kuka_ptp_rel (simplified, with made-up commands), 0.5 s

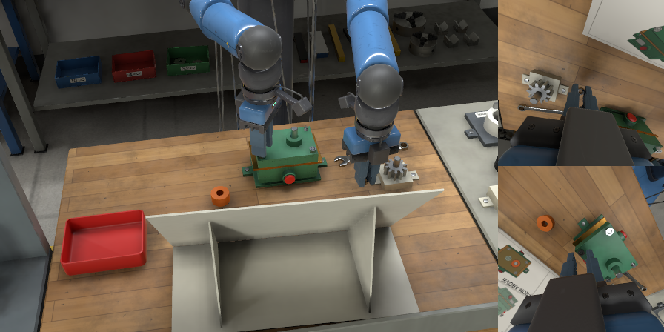R joints -22 24 81 0 -105 136, 543 -33 107, 0 -1 -100, -91 41 0, 22. L joints -5 26 67 0 -94 19, 589 170 50, -1 0 -100, 24 -97 0, 12. Torso joints 818. Base. Camera 1353 -45 839, -72 -1 -70, 2 100 -4

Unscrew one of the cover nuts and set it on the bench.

R: PTP_REL {A1 0.00, A2 0.07, A3 -0.14, A4 0.00, A5 0.05, A6 0.00}
L: PTP_REL {A1 1.08, A2 3.16, A3 -11.38, A4 0.29, A5 8.13, A6 -7.30}
L: GRIP(0.1)
